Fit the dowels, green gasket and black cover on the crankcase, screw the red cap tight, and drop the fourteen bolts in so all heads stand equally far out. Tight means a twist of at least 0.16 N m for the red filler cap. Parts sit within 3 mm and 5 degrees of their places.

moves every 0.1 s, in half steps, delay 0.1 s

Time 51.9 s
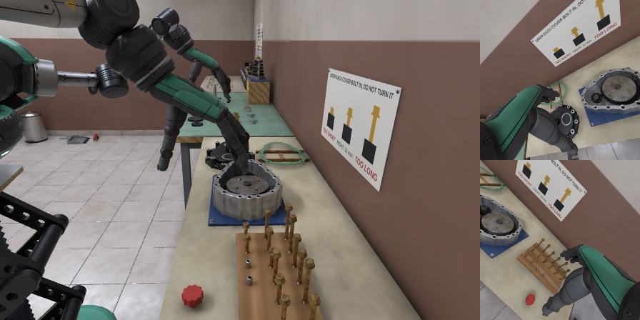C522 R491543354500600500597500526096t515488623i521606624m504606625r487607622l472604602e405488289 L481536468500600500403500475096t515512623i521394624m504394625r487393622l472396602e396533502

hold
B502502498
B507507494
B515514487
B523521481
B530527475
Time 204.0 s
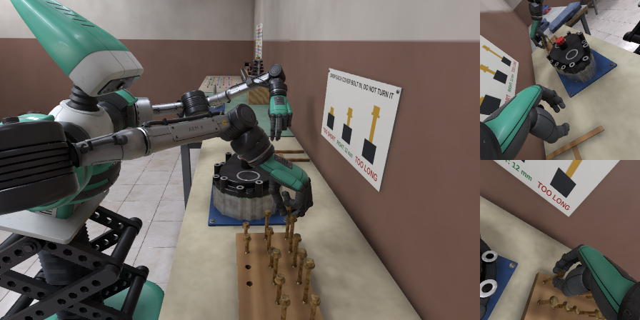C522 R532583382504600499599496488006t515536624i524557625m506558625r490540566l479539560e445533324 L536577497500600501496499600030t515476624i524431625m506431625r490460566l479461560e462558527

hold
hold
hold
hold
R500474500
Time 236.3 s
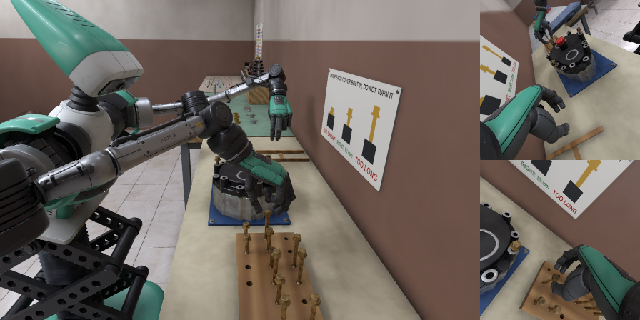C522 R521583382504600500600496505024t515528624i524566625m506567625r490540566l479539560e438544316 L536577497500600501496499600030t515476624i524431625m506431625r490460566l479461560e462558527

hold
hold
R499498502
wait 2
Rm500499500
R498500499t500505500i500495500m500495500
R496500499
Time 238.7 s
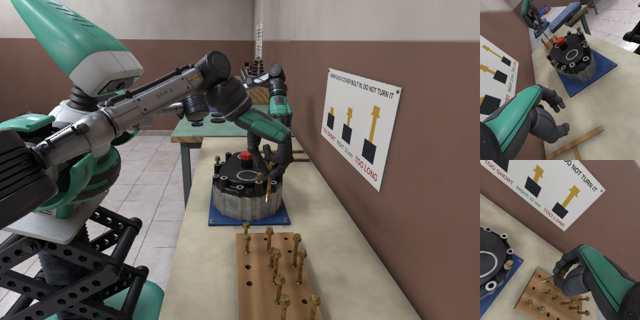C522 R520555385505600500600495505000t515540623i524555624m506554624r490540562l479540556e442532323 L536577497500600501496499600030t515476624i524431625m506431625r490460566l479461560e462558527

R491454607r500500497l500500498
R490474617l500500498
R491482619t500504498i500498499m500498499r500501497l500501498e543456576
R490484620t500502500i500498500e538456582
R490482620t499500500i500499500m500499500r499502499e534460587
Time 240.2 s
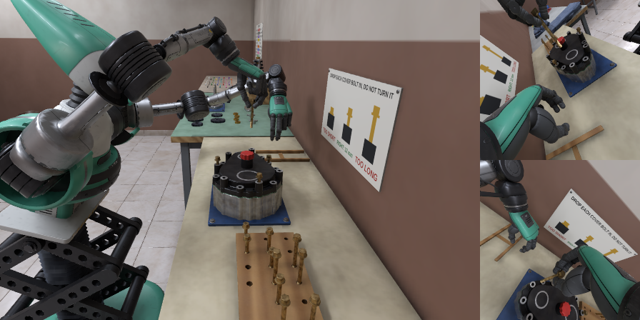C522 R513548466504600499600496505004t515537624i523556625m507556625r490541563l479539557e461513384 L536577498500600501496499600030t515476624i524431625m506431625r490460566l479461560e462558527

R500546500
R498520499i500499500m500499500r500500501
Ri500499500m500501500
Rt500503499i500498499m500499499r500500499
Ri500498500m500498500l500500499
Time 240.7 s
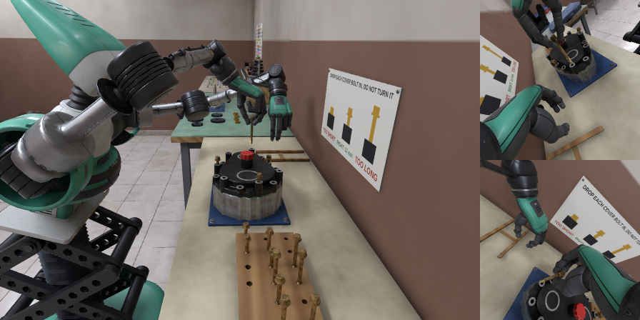C522 R513556467505600500600495505004t515537624i524556625m506556625r490541564l479539558e463515383 L536577498500600501496499600030t515476624i524431625m506431625r490460566l479461560e462558527

Rt500502500
Rt500502500i500498500m500497500r500500499l500500498
Rr500500498
hold
R500500497
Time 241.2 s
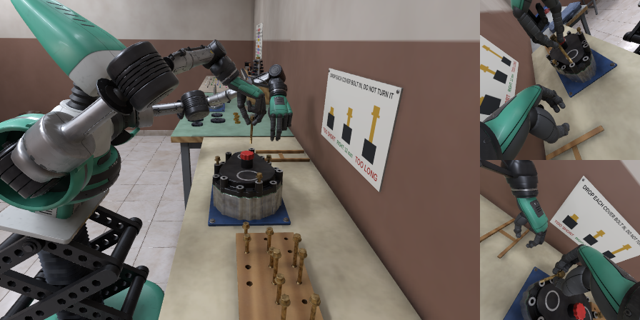C522 R513556467505600500600495505002t515538624i524555625m507554625r490541562l478539556e463515383 L536577498500600501496499600030t515476624i524431625m506431625r490460566l479461560e462558527

R501502493t500501500r500500501l501500501
R505506488
R503510490m500499500
R502514494r500500501l500500501
hold
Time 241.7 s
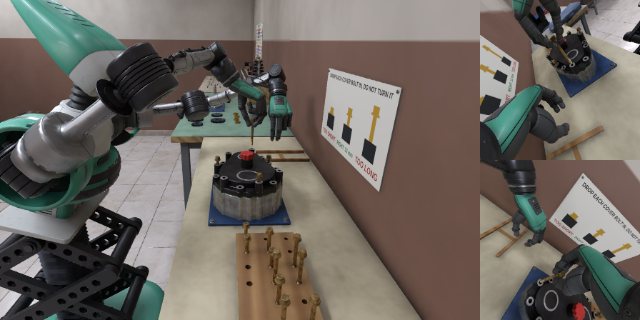C522 R514558465505600500600495505002t515537625i524555625m507554625r490541562l479539556e463516381 L536577497500600501496499600030t515476624i524431625m506431625r490460566l479461560e462558527

R500504500t501501499r500500501l500500501
hold
hold
Rt500501500r500500501
hold
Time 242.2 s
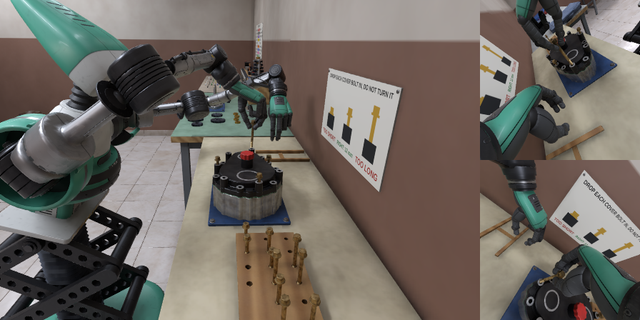C522 R514559465505600500600495505002t516537624i524555625m507554625r490541563l479539557e464516381 L536577497500600501496499600030t515476624i524431625m506431625r490460566l479461560e462558527

hold
R500498497
hold
R500502497
R498506499
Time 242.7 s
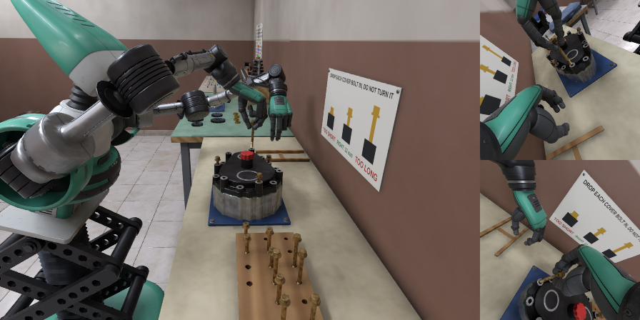C522 R514559464505600500600495505002t515537624i524555625m507554625r490541564l479539558e464516380 L536577497500600501496499600030t515476624i524431625m506431625r490460566l479461560e462558527

R498508499
R500506500
R500504500
hold
hold
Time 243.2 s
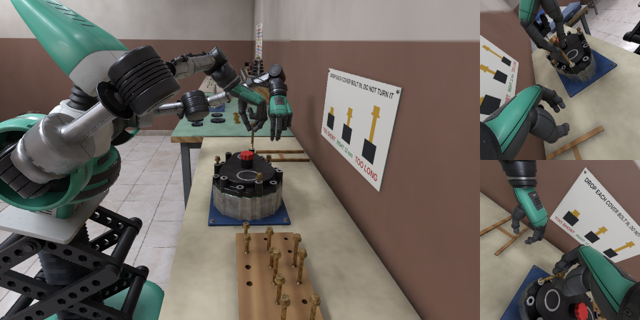C522 R514561464505600500600495505002t515537624i524554625m507554625r490541564l479539558e464517380 L536577497500600501496499600030t515476624i524431625m506431625r490460566l479461560e462558527

Ri500502500m500503500
hold
hold
Ri499498500m500497500
Ri499500500m500500499
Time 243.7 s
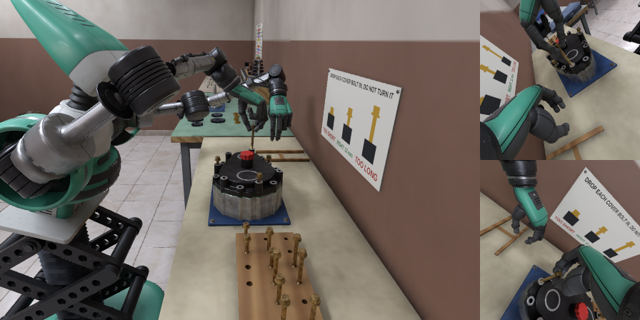C522 R514561464505600500600495505005t515537624i524557625m507557625r490541564l479539558e464517380 L536577497500600501496499600030t515476624i524431625m506431625r490460566l479461560e462558527

Ri500497500m500497500
R498508499
R500528500i500499500m500501500e501502498
R500546500
R500554500t500499500i500502500m500503500r500500502l500500502
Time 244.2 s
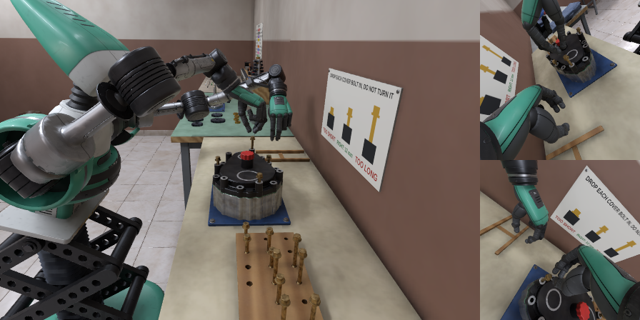C522 R514564464505600500600495505002t515538624i524555626m507555625r490541564l479539558e465518380 L536577497500600501496499600030t515476624i524431625m506431625r490460566l479461560e462558527

R498550499
R498544499i500501500
R500528500
hold
hold
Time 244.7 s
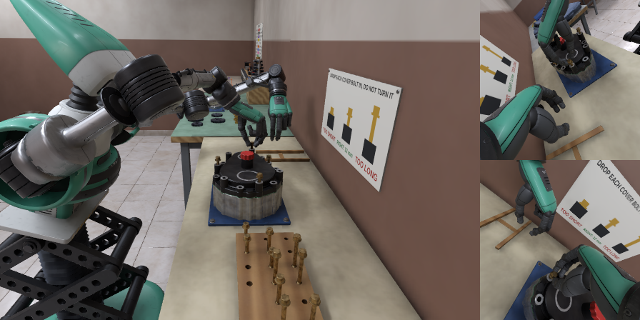C522 R514573464505600501600495504007t515536624i524558626m507557626r490541566l479539559e466520379 L536576497500600501496499600030t515476624i524431625m506431625r490460566l479461560e462558527

hold
hold
Rt501500500m500501500
Rt500495500i500505500m500506500
Rt500492500i500508500m500509500
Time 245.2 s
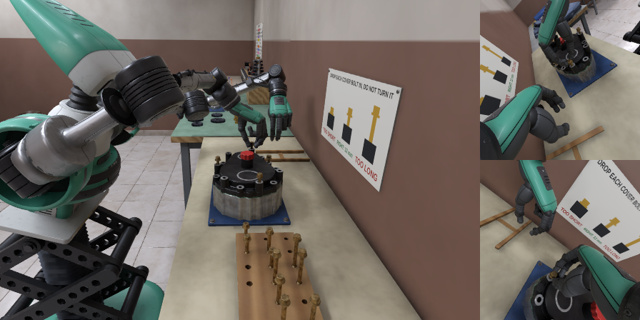C522 R514574464505600500600495504010t515534624i524560626m507559626r490541566l479539560e467521379 L536577497500600501496499600030t515476624i524431625m506431625r490460566l479461560e462558527

hold
hold
hold
R498498499
hold
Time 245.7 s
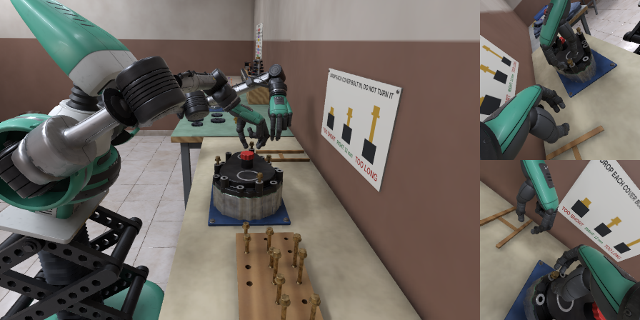C522 R514575464505600500600495505024t515528624i524566626m507566626r490541566l479539560e467521380 L536577497500600501496499600030t515476624i524431625m506431625r490460566l479461560e462558527

hold
R500480500
R500452500e489482501
R501432483e485476487
R505434457e484478463
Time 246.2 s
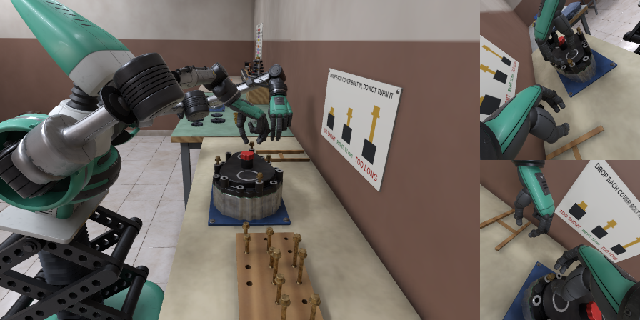C522 R515567464505600500600495505024t515528624i524566626m507566626r490541566l479539560e465518379 L536577498500600501496499600030t515476624i524431625m506431625r490460566l479461560e462558527

R512458424e487490434
R517488399e488502412
R519510385e487514400
R520514383e482520398
R519516385e476524404
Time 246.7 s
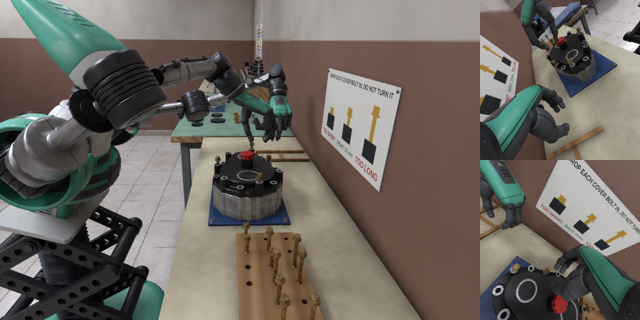C522 R519563439505600500600495505024t515528624i524566626m507566626r490541566l479539560e461519357 L536577497500600501496499600030t515476624i524431625m506431625r490460566l479461560e462558527

R519514385e471526407
R519514382e466528411
R517512384e463532417
R517516384e459536421
R520514383e459540428
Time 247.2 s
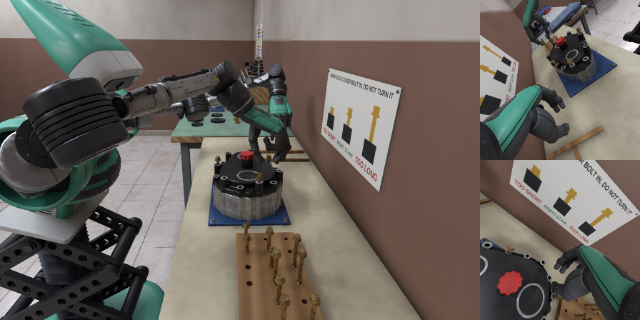C522 R524567410505600500600495505024t515528624i524566626m507566626r490541566l479539560e453527335 L536577497500600501496499600030t515476624i524431625m506431625r490460566l479461560e462558527

R520514383e455536436
R520514383499500502500
R519512385
R519514385
R519514385
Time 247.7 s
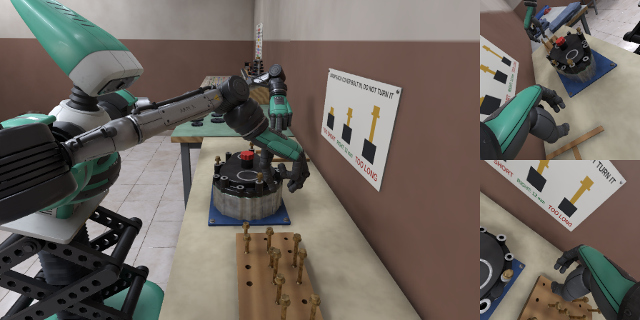C522 R529571381505600500600495505024t515528624i524566626m507566626r490541566l479539560e442537321 L536577497500600501496499600030t515476624i524431625m506431625r490460566l479461560e462558527

R519516385e457528467
R515532405e467526474
R509556440
R505570473
R501566490
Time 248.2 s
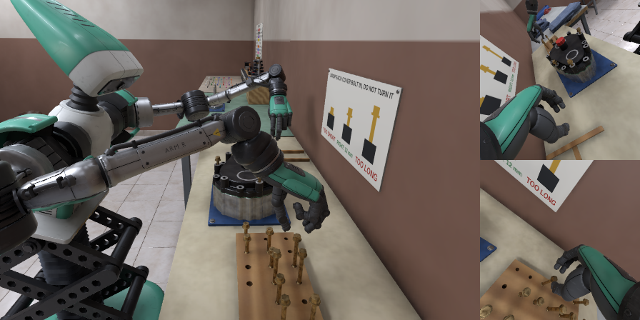C522 R533581362504600500600496505024t515528624i524566626m507566626r490541566l479539560e435544314 L536577497500600501496499600030t515476624i524431625m506431625r490460566l479461560e462558527

R500542500
hold
R499502502
hold
hold
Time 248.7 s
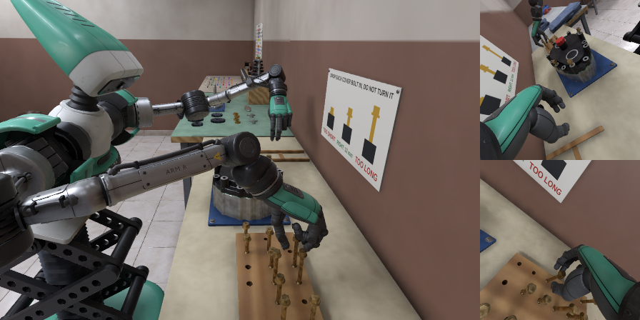C522 R533587361505600500600495505024t515528624i524566626m507566626r490541566l479539560e434546314 L536577497500600501496499600030t515476624i524431625m506431625r490460566l479461560e462558527

Rt500501500i500497500m500499500
Rt500505500i500493500m500494500
R500498500
Rt500505500i499494499m500494499
Rt500504500m500496499
Rt500501500m500499500
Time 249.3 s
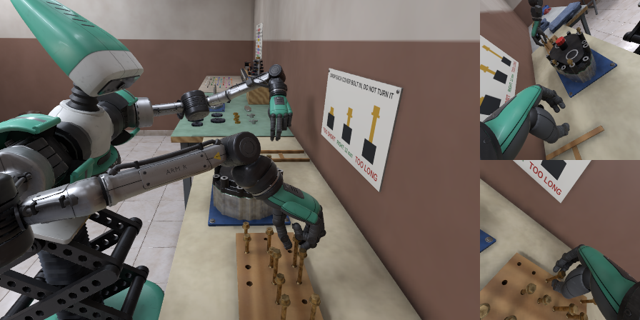C522 R533587361505600500600495505010t515533624i523558625m507559625r490541566l479539560e434546314 L536577497500600501496499600030t515476624i524431625m506431625r490460566l479461560e462558527

Rt501504498i500496499m500498499r500500499l500500499
Rt500502500i500499500m500499500r499500500l500499500
Rt500503500
Rt500506498i500499499m499498499r500500498l500500499
Rt500500501i500501500m500500501r501500500l501500500
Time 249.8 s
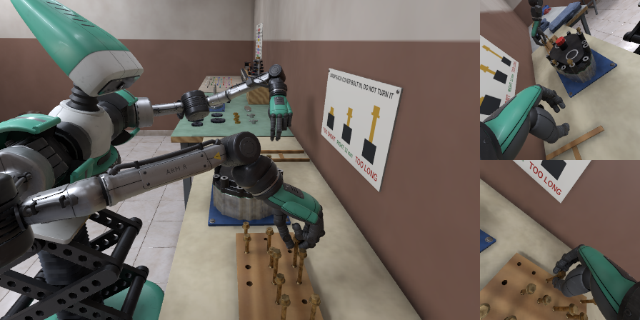C522 R533587361505600500600495505004t515538624i523556625m506557625r490540566l478539559e434546314 L536577497500600501496499600030t515476624i524431625m506431625r490460566l479461560e462558527

Rt500498501m500500501
Rt500499500i500501500m500499500r500500501
Rt500499500i500501501m500499500
Rm500501500
Rm500501500
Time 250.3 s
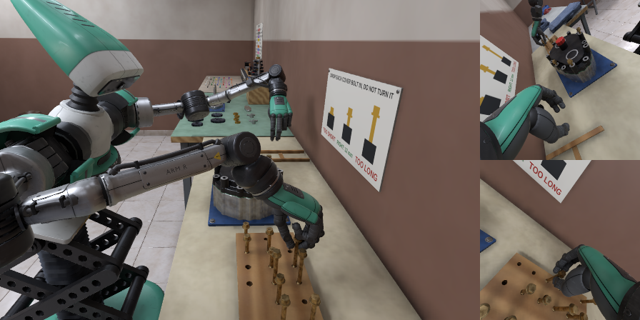C522 R533587361505600500600495505006t515537624i523558626m506557625r490540566l479539559e434546314 L536577497500600501496499600030t515476624i524431625m506431625r490460566l479461560e462558527

hold
hold
R500472500
R500442500
R500414500
R497404503e507468511
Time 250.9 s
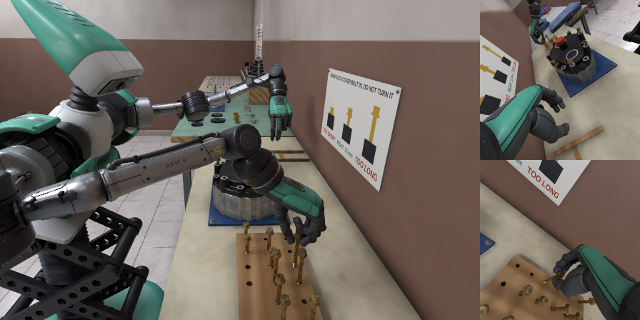C522 R533580361505600500600495505007t515536624i523558626m506558625r490540566l479539559e435544315 L536577497500600501496499600030t515476624i524431625m506431625r490460566l479461560e462558527

R492400519e508460515
R481404541
R467434569
R457460592
R450480602e516470521
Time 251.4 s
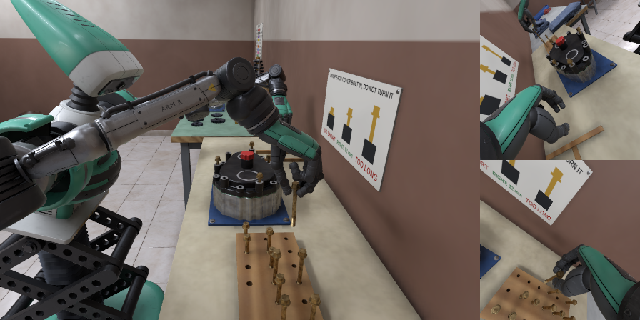C522 R528559371505600500600495505007t515536624i523558626m506558625r490540566l479539559e438535319 L536577497500600501496499600030t515476624i524431625m506431625r490460566l479461560e462558527

R451484605e518464525
R451486605e521462531
R451486605e524460536
R451488605e529462543
R451484605e528458547
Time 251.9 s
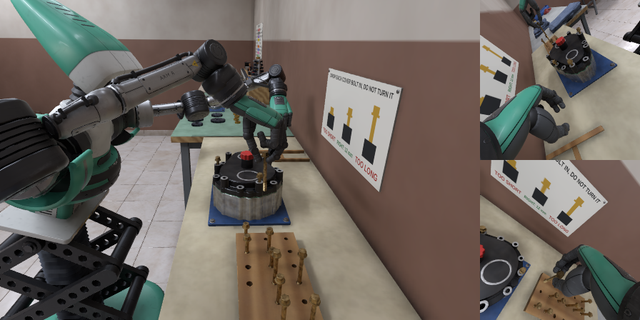C522 R516555397505600499600495505007t515536624i523558626m506558625r490540566l479539559e443526327 L536577497500600501496499600030t515476624i524431625m506431625r490460566l479461560e462558527

R449486606
R449486606e537470558
R451486605
R452486603
R451484605
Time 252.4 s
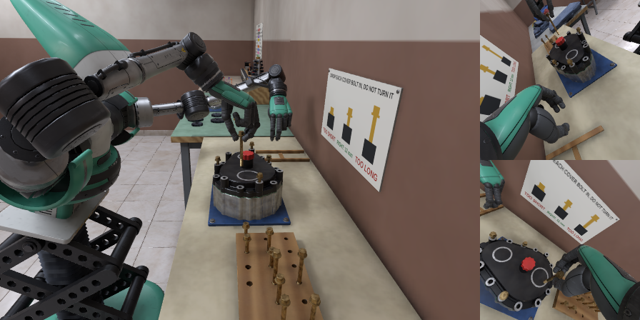C522 R503552423505600499600495505007t515536624i523558626m506558625r490540566l479539559e452517343 L536577497500600501496499600030t515476624i524431625m506431625r490460566l479461560e462558527

R450490602e518462581
R458508590e515472573
R467532569e515486557
R482548540e515500531
R493548515
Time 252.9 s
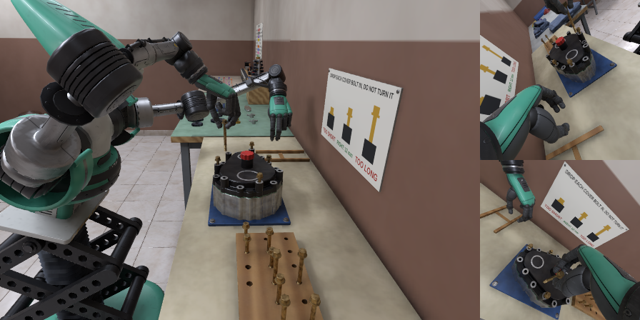C522 R493555445505600499600496505007t515536624i523558626m506558625r490540566l479539559e456512359 L536577498500600501496499600030t515476624i524431625m506431625r490460566l479461560e462558527

R497530500
hold
hold
hold
hold
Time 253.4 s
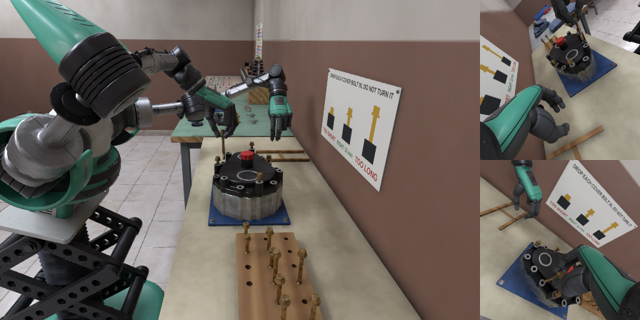C522 R492560446504600500600496505007t515536624i523558626m506558625r490540566l479539559e457512359 L536577497500600501496499600030t515476624i524431625m506431625r490460566l479461560e462558527

R500506503
R499512504
R499510504
hold
hold
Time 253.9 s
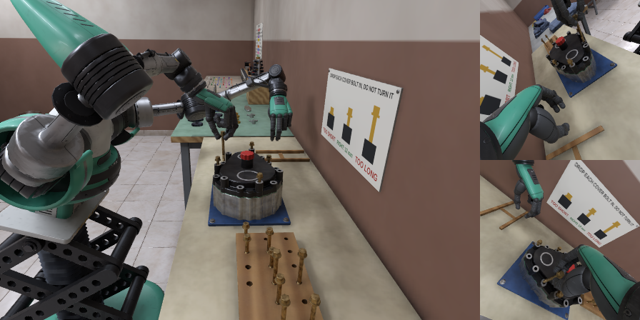C522 R492562447504600500600496505007t515536624i523558626m506558625r490540566l479539559e458513360 L536577498500600501496499600030t515476624i524431625m506431625r490460566l479461560e462558527

hold
hold
R498500499
R500500497
R500502497
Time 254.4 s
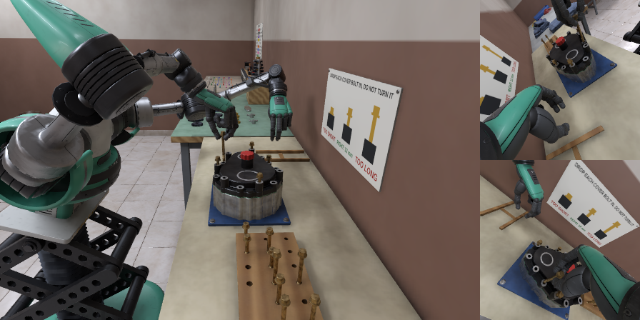C522 R492562446504600500600496505007t515536624i523558626m506558625r490540566l479539559e458513359 L536577498500600501496499600030t515476624i524431625m506431625r490460566l479461560e462558527

R498506499
R498512499
R500518500
R500534500
R499550502
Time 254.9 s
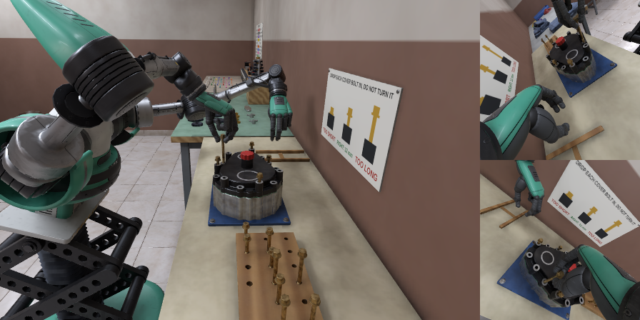C522 R492565446504600500600496505007t515536624i523558626m506558625r490540566l479539559e459514359 L536577498500600501496499600030t515476624i524431625m506431625r490460566l479461560e462558527

R498556499e509512502
R498548499
R498528499
R499510502
hold
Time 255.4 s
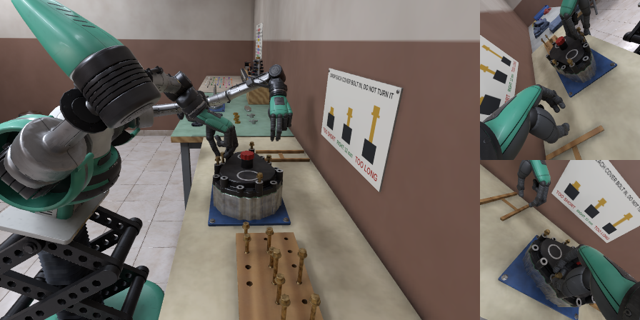C522 R492576446504600500600496505008t515536624i523558626m506558625r490540566l479539559e461517360 L536577497500600501496499600030t515476624i524431625m506431625r490460566l479461560e462558527

hold
hold
hold
hold
Rt500495500i500505500m500504500
Rt500492500i500508500m500507500
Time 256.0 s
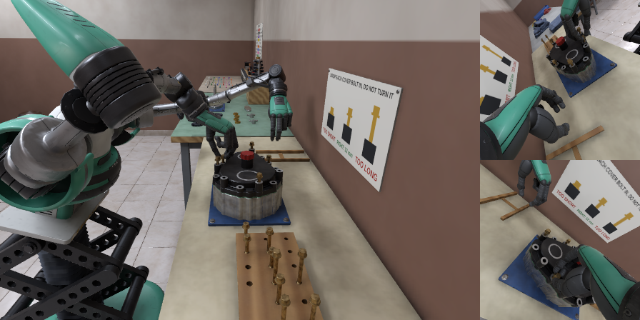C522 R492576446504600500600496505010t515535624i524559626m506560626r490540566l479539559e461517360 L536577497500600501496499600030t515476624i524431625m506431625r490460566l479461560e462558527

hold
hold
hold
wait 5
R500482500
R500452500
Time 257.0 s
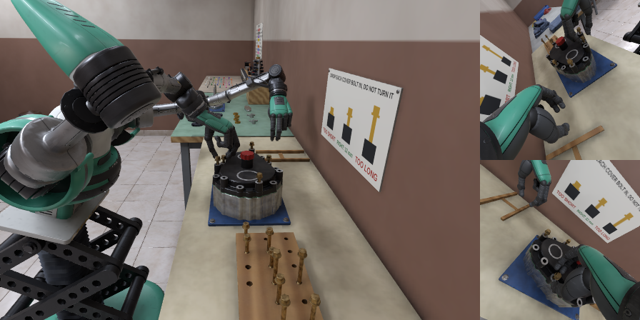C522 R492576446504600500600496505023t515528624i524566626m506566626r490540566l479539559e460517360 L536577497500600501496499600030t515476624i524431625m506431625r490460566l479461560e462558527

R507444477501504498500
R519462435500514500500e476496448
R530488400500520500500e471508426
R534502385500524500500e469518419
R534508382500524500500e469528422
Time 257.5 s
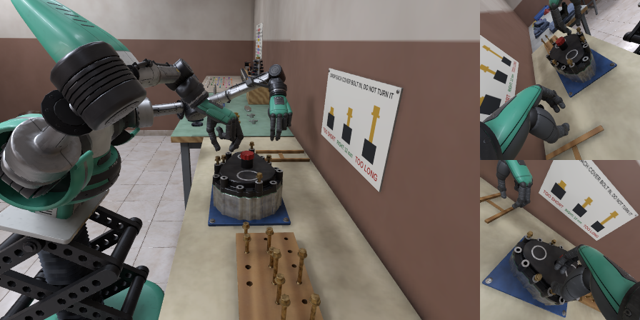C522 R496567433505600500600495495023t515528624i524566626m506566626r490540566l479539559e455517347 L536577498500600501496499600030t515476624i524431625m506431625r490460566l479461560e462558527

R536508383500526500500e467530425
R534508385499524502500e466532432
R533508384497524500500e463532435
R533508384498524499500e463536442
R536508383498526499500e461534446
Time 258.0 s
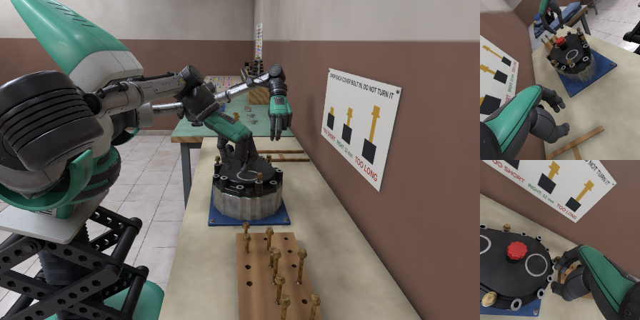C522 R505569404504600499597496474023t515528624i524566626m506566626r490540566l479539559e446525329 L536577498500600501496499600030t515476624i524431625m506431625r490460566l479461560e462558527

R536508383500526500500
R536506383500524500500
R533508384497524500500
R534508385497524500500e469526471
R536508386498524499500
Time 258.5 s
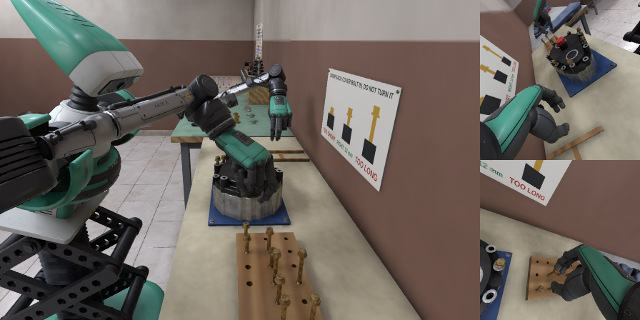C522 R515572374504600498589496454023t515528624i524566626m506566626r490540566l479539559e437535319 L536577497500600501496499600030t515476624i524431625m506431625r490460566l479461560e462558527

R534508385500524500500
R529524401500522500500
R520550433498514499500
R510568467498508499500
R502564488
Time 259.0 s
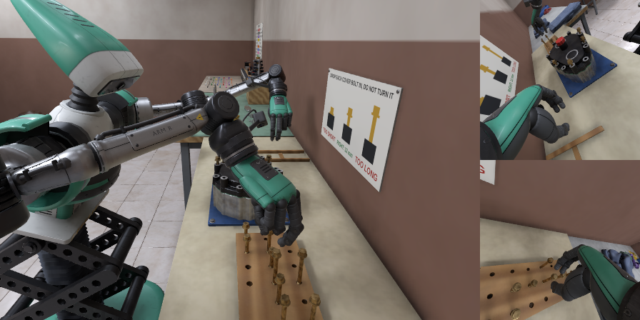C522 R522579351503600497580496440023t515528624i524566626m506566626r490540566l479539559e433542314 L536577497500600501496499600030t515476624i524431625m506431625r490460566l479461560e462558527

R500544500
R499522502
Re499492502
hold
hold
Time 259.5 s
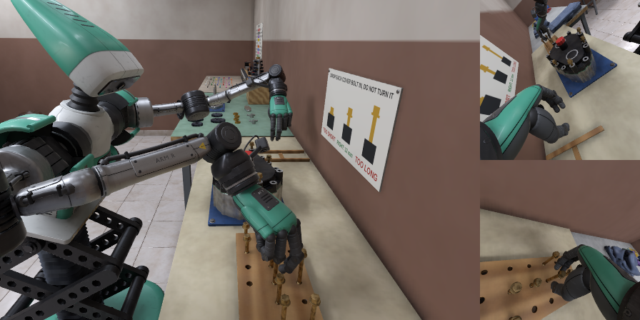C522 R522587350503600497579495439023t515528624i524566626m506566626r490540566l479539559e432543314 L536577497500600501496499600030t515476624i524431625m506431625r490460566l479461560e462558527

hold
hold
hold
hold
R502496501t500506500i500493500m500494500
hold
